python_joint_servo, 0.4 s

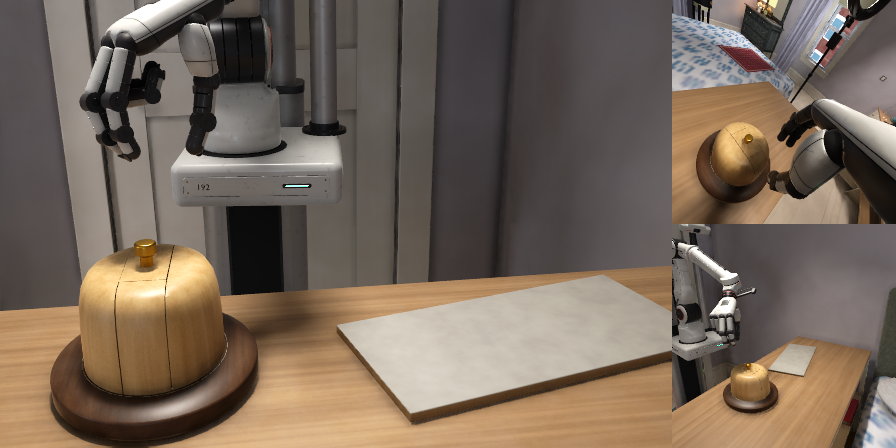R joints -10 -8 127 -67 57 86, 552 -37 251, 16 -2 -99, 53 -84 10, 60, tips 21 26 176, 33 107 178, 9 107 178, -14 57 94, -30 56 85. Torso joints 514. Camera 1398 149 449, -94 2 -34, 2 100 -1
arm.servo_j([-0.182, -0.131, 2.215, -1.165, 0.994, 1.503])
arm.gripper.move(0.060)
arm.move_thumb(0.021, 0.026, 0.176)
arm.move_index(0.033, 0.107, 0.178)
arm.move_middle(0.009, 0.107, 0.178)
arm.move_ring(-0.014, 0.057, 0.094)
arm.move_little(-0.030, 0.056, 0.085)
torso.move(0.514)

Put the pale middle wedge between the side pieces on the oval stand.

arm.servo_j([-0.184, -0.142, 2.222, -1.154, 1.005, 1.486])
arm.move_index(0.033, 0.108, 0.178)
arm.move_middle(0.009, 0.108, 0.178)
arm.move_little(-0.030, 0.056, 0.084)
